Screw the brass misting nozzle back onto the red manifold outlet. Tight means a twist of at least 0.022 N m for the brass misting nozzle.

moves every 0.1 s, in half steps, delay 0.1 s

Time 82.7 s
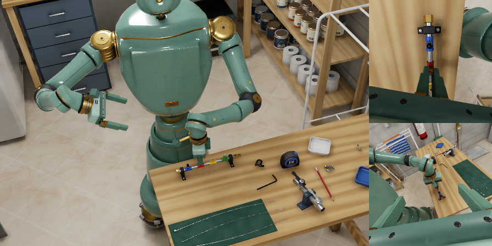C544 R428769540585552514508513401110e347778583 L489851553500600500498500600007e542814599

hold
hold
L500500500500500500500
hold
hold
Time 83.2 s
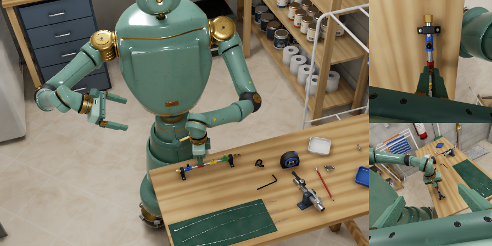C544 R428769540585552514508513401110e347778583 L489851553500600501499499600007e542814599

hold
L498498500498452500514
L498498498498404500509
L498498498498386500500e507484489
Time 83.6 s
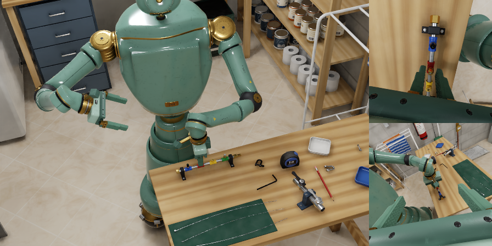C544 R428769540585552514508513401110e347778583 L489851553500600500476500597021e543813599

L500498500498388498500
L500498502498388500500
L500500502498386500500e509486493
L500500502500386500500
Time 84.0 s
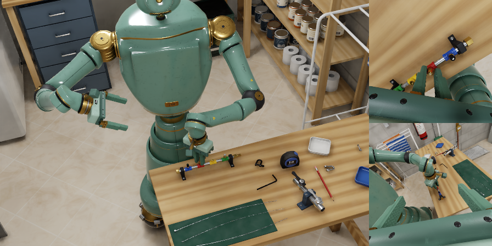C544 R428769540585552514508513401110e347778583 L489851553501600500412501548017e545810596

L500498502500388500500
L502498502498388500500e507484493
L500498502498388498500
L500498502498388500500
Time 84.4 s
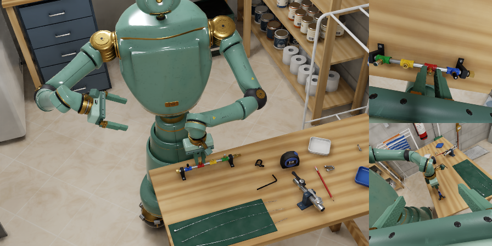C544 R428769540585552514508513401110e347778583 L489851553501600500406501467017e547806595

L500500502500386500500
L502500500500386500500e505488493
L500498500498388500500
L500498502498388498500
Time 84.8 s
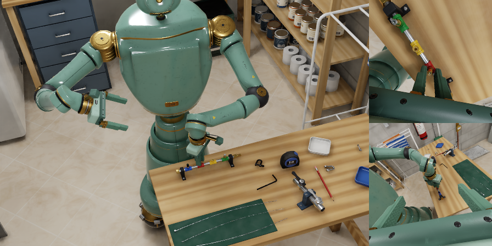C544 R428769540585552514508513401110e347778583 L489851553501600501462501408017e548803593

L500498502500386500500
L500500500500386500500e504488496
L500500500498388500500
L500500502498388498500
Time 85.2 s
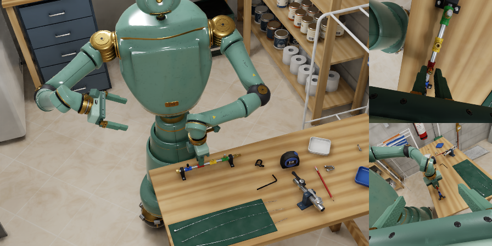C544 R428769540585552514508513401110e347778583 L489851553500600501543501410017e549799592

L502498502498388500500
L500498502498388500500
L500498500498388500500e504488496
L500498500500386500500
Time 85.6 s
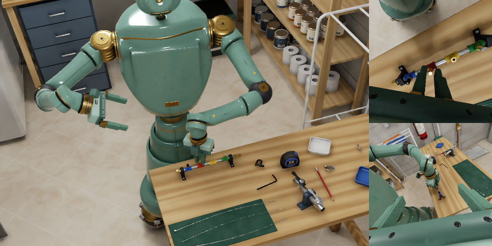C544 R428769540585552514508513401110e347778583 L489851553500600500596500470017e551796591

L500500502500394500500
L500498502500434500500
L500498502500476500500
hold
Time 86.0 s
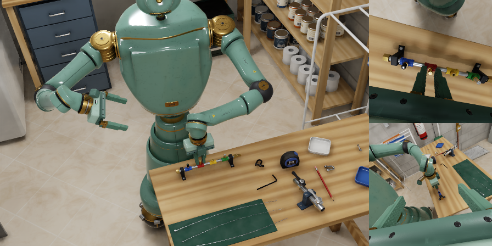C544 R428769540585552514508513401110e347778583 L489851553500600501595500530017e551793590

hold
L500500500500546500483
L500500500500592502500e497518508
L500500502500612502500
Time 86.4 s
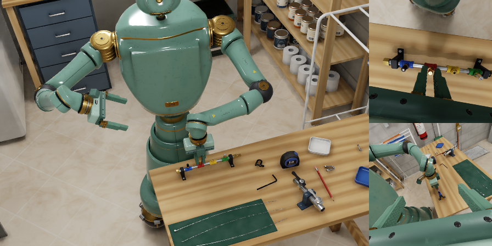C544 R428769540585552514508513401110e347778583 L489851553500600501600500509008e551793590

L500498502500614502500
L500498502500614500500
L500498500502614500500e492520505
L500498500502612500500
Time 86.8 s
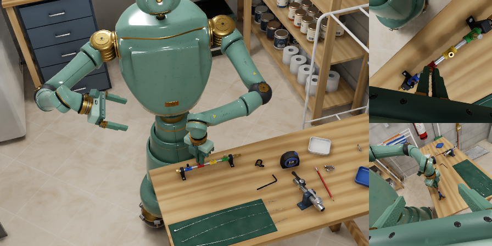C544 R428769540585552514508513401110e347778583 L489851553499600500573501432007e551797591

L500498500500612502500
L500498500500614502500
L500498500500614500500
L500498500500612500500e493518507
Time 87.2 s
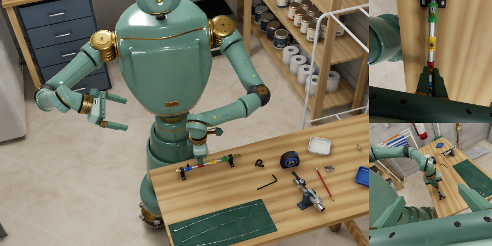C544 R428769540585552514508513401110e347778583 L489851553499600501499501400007e549801592

L500498500500612502500
L500498500502612502500
L500498500500614500500
L500498500500614500500e491518507
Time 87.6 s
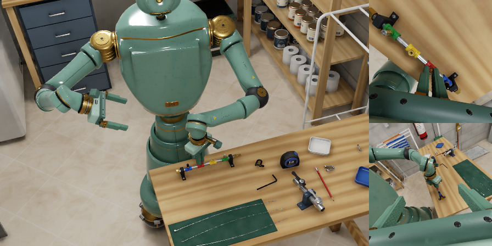C544 R428769540585552514508513401110e347778583 L489851553500600502425501433007e548804594

L500498500500612500500
L498498498500612502500
L498498498500614502500
L498498498500614500500e487518509
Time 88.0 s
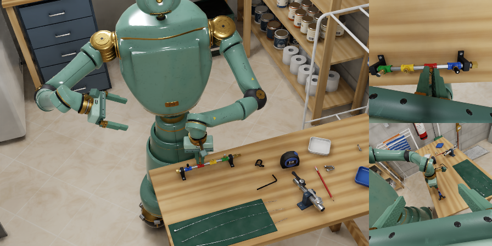C544 R428769540585552514508513401110e347778583 L489851553500600501401500511007e546807595

L498498498500612500500
L498498498500612502500
L498498498500612502500e489518507
L498498498500614500500
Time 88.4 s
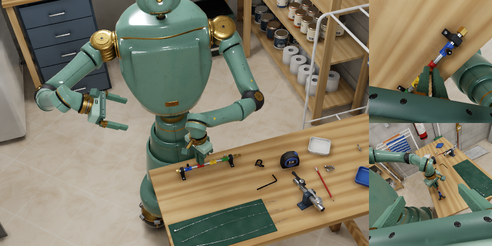C544 R428769540585552514508513401110e347778583 L489851553500600501441500581007e544811597

L498498498500606500500
L498498498500568500500e491510507
hold
hold
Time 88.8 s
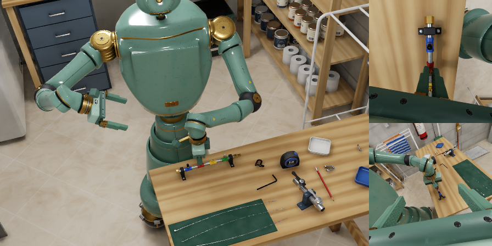C544 R428768540585552514508513401110e347778583 L489851553500600501498499600008e542814598

hold
L500500500500500500500
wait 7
L500500500500500500526
hold
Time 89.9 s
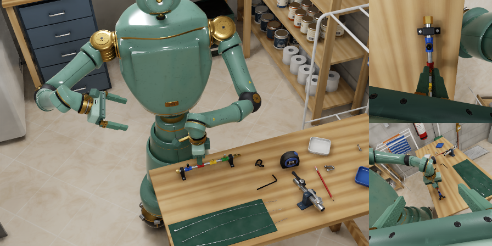C544 R428769540585552514508513401110e347778583 L489851553500600501498499600008e542814599

hold
hold
L500492502
L500470500498498500500
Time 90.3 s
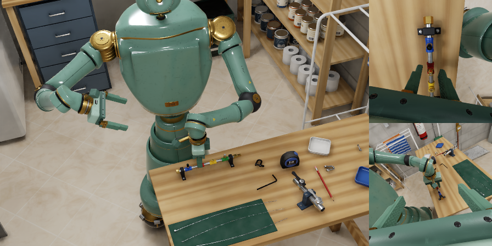C544 R428769540585552514508513401110e347778583 L489851553500600501499499600034e542814599

L502452500496496502500
L502450502493488507500
L500458502487478511500
L498466502483472514500
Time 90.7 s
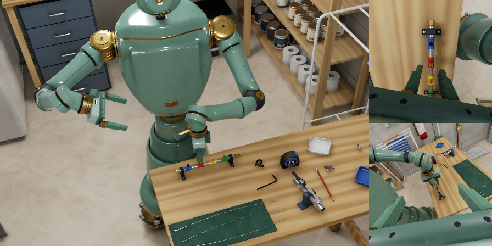C544 R428769540585552514508513401110e347778583 L489842553497600496492504600034e545809596

L498470504481470514500
L498472502481470514500e516514521
L500472502481472514500
L500474502481472514500
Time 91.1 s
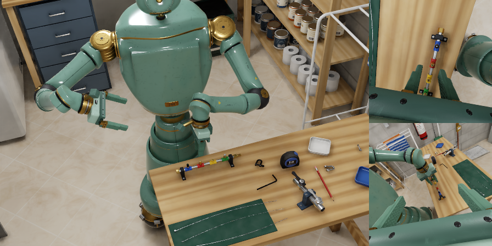C544 R428769540585552514508513401110e347778583 L489836554490598481470515594034e550810600

L500474502479470514500
L500472502479470514500
L500472502481472514500
L500474504483474514500
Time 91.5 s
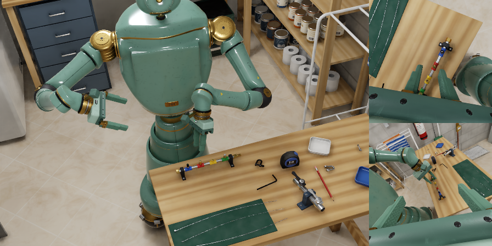C544 R428769540585552514508513401110e347778583 L489830554486592464448524582034e553812603

L502476502483476512500
L502480502487480509500
L500486502491486507500
L500492502
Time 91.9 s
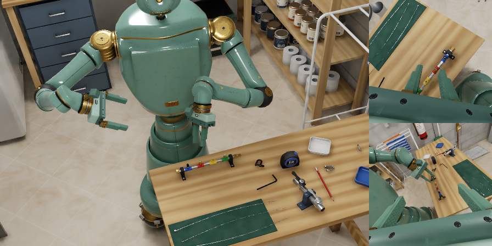C544 R428769540585552514508513401110e347778583 L489825554486587452434528570034e554814606

L500498502498498502500e496508504
hold
hold
L500498500
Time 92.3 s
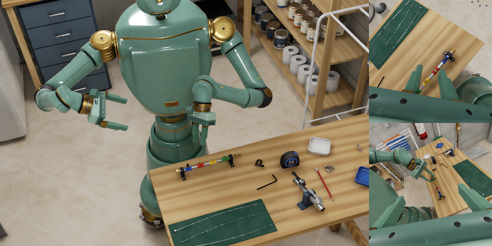C544 R428769540585552514508513401110e347778583 L489825554485586450432528568034e554815607

hold
hold
hold
hold
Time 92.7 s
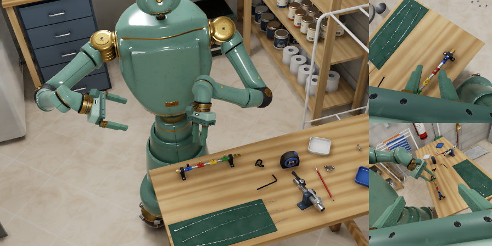C544 R428769540585552514508513401110e347778583 L489825554485586450432528568034e554815607

hold
hold
hold
hold
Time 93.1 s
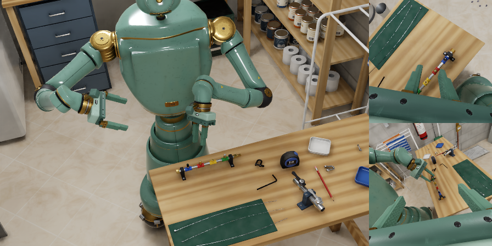C544 R428769540585552514508513401110e347778583 L489825554485586450432528568034e554815606

done
